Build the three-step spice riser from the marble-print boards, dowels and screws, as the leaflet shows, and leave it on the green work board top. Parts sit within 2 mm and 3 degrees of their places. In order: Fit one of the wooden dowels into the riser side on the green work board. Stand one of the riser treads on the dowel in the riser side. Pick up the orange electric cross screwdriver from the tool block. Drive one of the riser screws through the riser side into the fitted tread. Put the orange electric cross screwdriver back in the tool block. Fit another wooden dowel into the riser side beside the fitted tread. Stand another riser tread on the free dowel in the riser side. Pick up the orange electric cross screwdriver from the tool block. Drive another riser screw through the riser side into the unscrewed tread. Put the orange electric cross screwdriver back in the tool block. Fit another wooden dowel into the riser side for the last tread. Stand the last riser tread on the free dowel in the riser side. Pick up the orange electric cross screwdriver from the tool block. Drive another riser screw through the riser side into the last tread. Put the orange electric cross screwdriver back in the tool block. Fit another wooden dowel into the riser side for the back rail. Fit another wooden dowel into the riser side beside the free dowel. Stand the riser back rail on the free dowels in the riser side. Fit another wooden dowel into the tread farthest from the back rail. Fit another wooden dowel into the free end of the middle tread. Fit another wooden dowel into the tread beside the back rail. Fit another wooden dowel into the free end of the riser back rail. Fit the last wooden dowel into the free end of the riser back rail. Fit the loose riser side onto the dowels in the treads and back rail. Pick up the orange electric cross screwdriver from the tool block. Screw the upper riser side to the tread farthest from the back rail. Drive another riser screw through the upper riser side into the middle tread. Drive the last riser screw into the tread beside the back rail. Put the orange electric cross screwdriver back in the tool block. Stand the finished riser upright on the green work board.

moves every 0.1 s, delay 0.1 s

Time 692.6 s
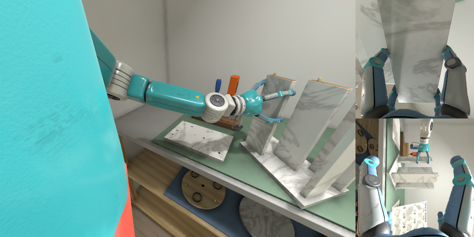C530 R569557246509500600570429494126t500414615i586500615m500586615r414500615e527549131 L578543351597500523484571569114t500569624i560500623m500442624r429500623e457524343 E559530

hold
hold
Lt500472504i460500496m500539495r539500504
Lt500500501i500500501m500500501r500500501
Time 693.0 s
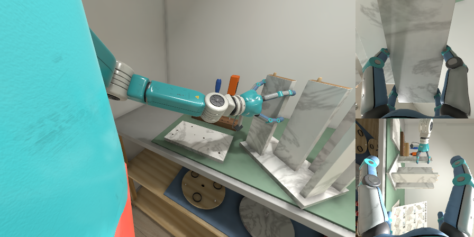C530 R569557246509500600570429494126t500414615i586500615m500586615r414500615e527549131 L578543351597500523484571569114t500569623i560500623m500442624r429500623e457524343 E559530

Lt500501500i501500500m500499500r499500500
Lt500502500i502500500m500498500r498500500
Lt500501501i502500500m500498500r499500500
Lt500505498i511500499m500489499r495500497
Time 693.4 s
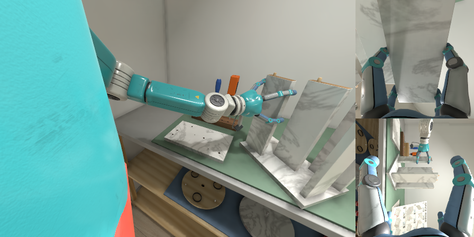C530 R569557246509500600570429494126t500414615i586500615m500586615r414500615e527549131 L578543351597500523484571569121t500573622i563500623m500439624r425500621e457524343 E559530

Lt500510494i519500494m500479494r490500493
Lt500510493r489500492
Lt500504497i508500497m500491496r493500496
Lt500498501i501500499r501500501
